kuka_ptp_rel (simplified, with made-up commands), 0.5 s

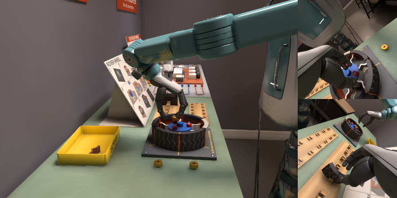R joints 51 46 -33 64 92 -91 -87, 494 -358 93, 0 0 -100, 1 100 0, 24, tips 15 27 125, 24 66 125, 7 66 125. L joints 82 8 -90 51 110 -102 -127, 463 86 106, 1 0 -100, 99 15 1, 33, tips 15 -23 124, 24 -71 126, 6 -71 125. Torso joints 341. Base. Camera 421 888 387, 13 -95 -27, -99 -13 -2

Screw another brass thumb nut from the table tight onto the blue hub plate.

R: PTP_REL {A1 0.13, A2 0.08, A3 0.05, A4 0.16, A5 0.05, A6 -0.13, A7 0.17}
R: GRIP(23.6)
L: PTP_REL {A1 -3.55, A2 25.22, A3 5.08, A4 20.03, A5 4.76, A6 23.59, A7 35.84}
L: GRIP(33.1)
SET_torso({t1 -1.6})
